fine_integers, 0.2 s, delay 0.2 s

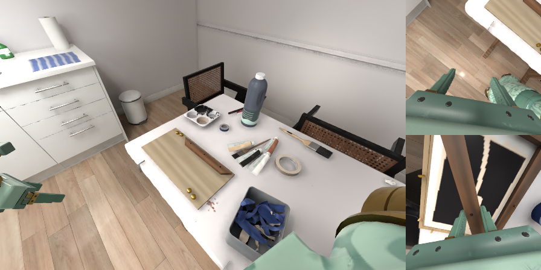R -270 -473 849, 7 3 -100, 69 72 7, 32. L 538 234 939, 28 -31 -91, -76 -65 -1, 80. Base. Head -29 44. Camera 143 -39 1364, 63 -35 -69, -48 -88 0
-26966,-47343,84949,11434,28609,794,3163,53816,23389,93890,26474,-12137,5828,7985,0,0,0,-4984,7639

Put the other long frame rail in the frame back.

-36340,-42883,83536,17587,25746,283,20,53847,23374,93855,26475,-12135,5821,7985,-1,-14,2,-4986,7639
